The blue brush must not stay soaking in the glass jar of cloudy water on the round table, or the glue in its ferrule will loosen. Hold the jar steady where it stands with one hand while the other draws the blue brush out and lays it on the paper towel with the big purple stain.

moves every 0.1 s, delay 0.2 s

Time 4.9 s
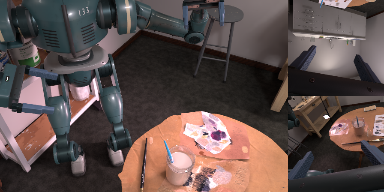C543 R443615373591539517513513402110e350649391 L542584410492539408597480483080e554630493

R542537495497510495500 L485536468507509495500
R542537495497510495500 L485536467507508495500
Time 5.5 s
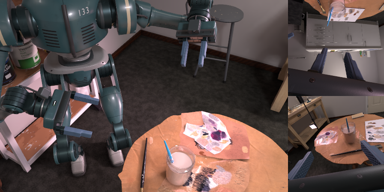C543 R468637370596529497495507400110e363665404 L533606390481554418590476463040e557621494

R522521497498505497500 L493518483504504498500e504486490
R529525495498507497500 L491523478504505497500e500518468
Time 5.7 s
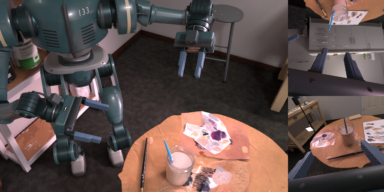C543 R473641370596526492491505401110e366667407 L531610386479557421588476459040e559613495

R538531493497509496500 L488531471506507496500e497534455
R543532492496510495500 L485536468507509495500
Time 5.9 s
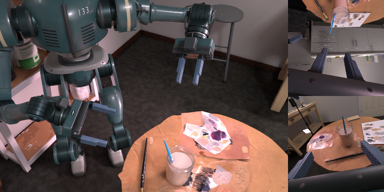C543 R479646369596524488486504401110e370669410 L530614382478560423586475456040e559616489

R544531491496511494500 L484536469508510494500
R540525491496511494500 L486532473508509495500
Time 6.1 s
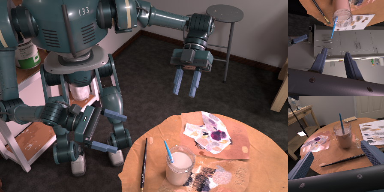C543 R488652367596520480480502402110e377672415 L527622375475564428582475449040e558623478

R535518490497510495500 L489527478507508496500
R526510491498508496500 L492520485505506497500
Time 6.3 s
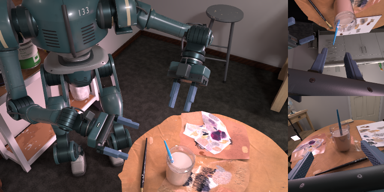C543 R497658365595515472472501404110e384673419 L524629369472570434577475442040e555627469

R519505492498507496500e519498506 L494515490503504497500
R510503495 L497508495502502498500
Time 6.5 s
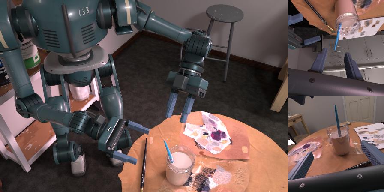C543 R503660363594511467466500406110e390673422 L522634365471573438574476437040e554629464

L499503498
hold
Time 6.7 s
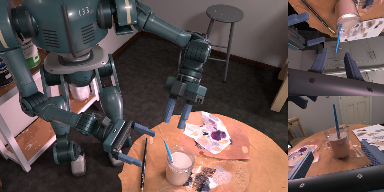C543 R505661362593509463463500407110e392673422 L522636364471574440572476435040e553630462

R500500500
R501500499
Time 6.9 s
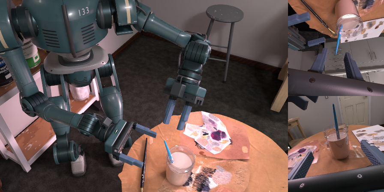C543 R506661362593509463463500407110e392673422 L522636364471575440572476435040e553630462

R508502496
R517506492 L500500500
R528509487 L499503497
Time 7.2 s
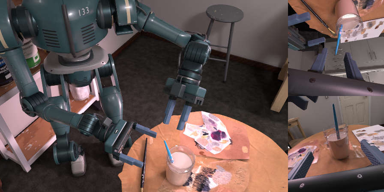C543 R506661362593509463463500407110e393672421 L522636364471575440572476435040e553630462

R535510484 L498507493
R540509482 L496512488
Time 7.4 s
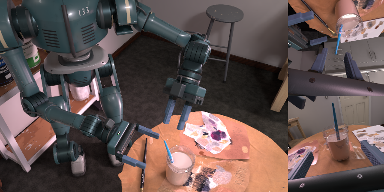C543 R510662360593509463463500407110e397669418 L522636364471574440573476435040e553630462

R540508483 L495516485
R535506485 L494518483
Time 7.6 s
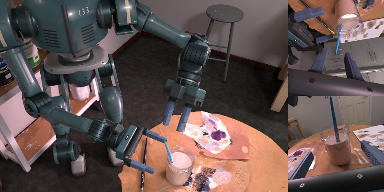C543 R519664357593509464463500407110e403664412 L521638362471575440572476435040e552631460

R527505487 L493519484
R517503489500501500500 L494516486
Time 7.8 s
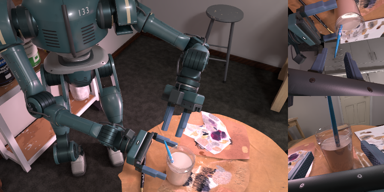C543 R527666354593509464464500407110e409655405 L520641359471575440572476435040e550633457

R510500491500501500465 L495513490500501499489
R505500496 L496508493
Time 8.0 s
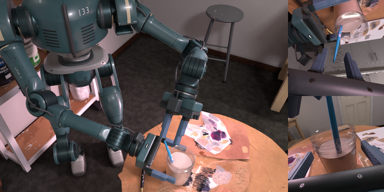C543 R532667351593509464463500407110e414646399 L519645355471575440573476435040e549634455

L498505496
L499503498
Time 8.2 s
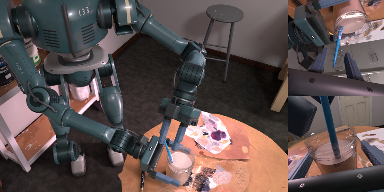C543 R534667350593509463463500407104e416643398 L518648353471575440572476435034e548635454

hold
hold
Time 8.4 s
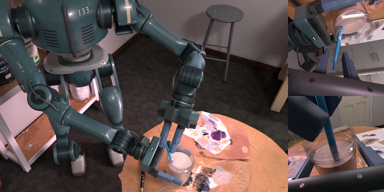C543 R534667350593509463463501407086e416643398 L517649352471575440572476435029e548635454

L500500500500499500471
hold
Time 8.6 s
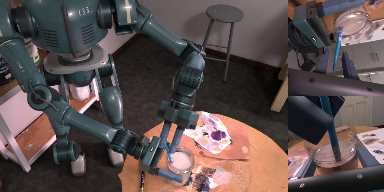C543 R534667350593509463463500407080e416643398 L517649352471575440572476435029e547635454

R500500500499500500495
hold
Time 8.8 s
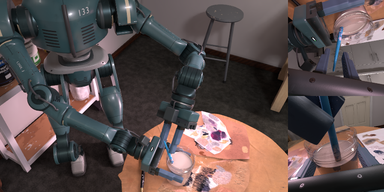C543 R534667350593509463463500407079e416643398 L517649352471575440572476435017e547635454

hold
hold
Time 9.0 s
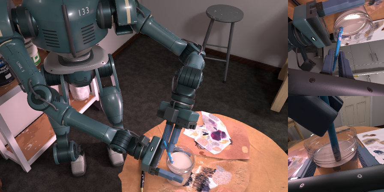C543 R534667350593509463463500407079e416643399 L517649352472575440572476435006e548635454

hold
hold
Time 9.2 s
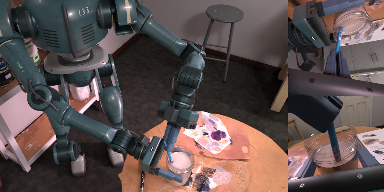C543 R534667350593509463463500407079e416643399 L517649352472575440572476435005e548635454

L500490500500502501500
L500478500501504500500
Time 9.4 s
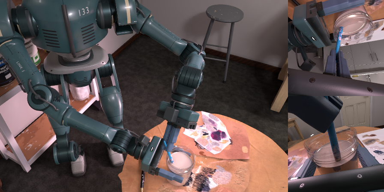C543 R534667350593509463463500407079e416643399 L517649352472575440572475435005e548635454

L500465500502508500500
L500458500504511499500
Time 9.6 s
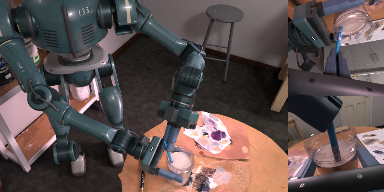C543 R534667350593509463463500407079e416643398 L517646352470575440571476434005e548634452

L500453500505515499500
L500452500505518498500
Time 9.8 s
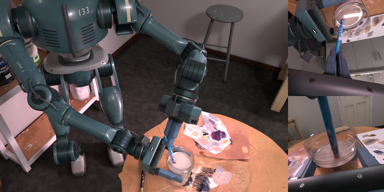C543 R534667350593508463463500407079e416643398 L517638353466576444567477429005e548629448

L502458503503516496500
L505465507500513493500
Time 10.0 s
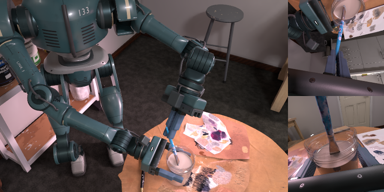C543 R534667350593508463463500407079e416643398 L517628353461578451558480421005e546623442

L508476511498512490500
L510486514497513488500
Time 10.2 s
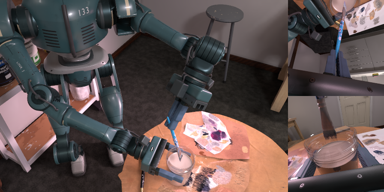C543 R534667350593508463463500407079e416643399 L518620354459580457548479415005e546617439

L512494517497514486500
L514498520497514486500
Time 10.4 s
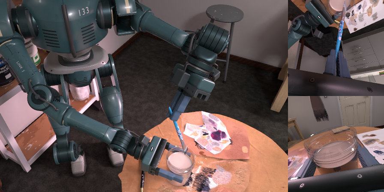C543 R534667350593508463463500407079e416643398 L519615356461583459538474411005e547614439

L517501524496514486500
L518504527496515486500e515495525
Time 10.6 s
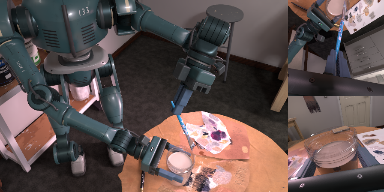C543 R534667350593508463463500407079e416643398 L522614360466586461526469409005e548613441

L519509528497515486500e516496530
L520512530497514486500
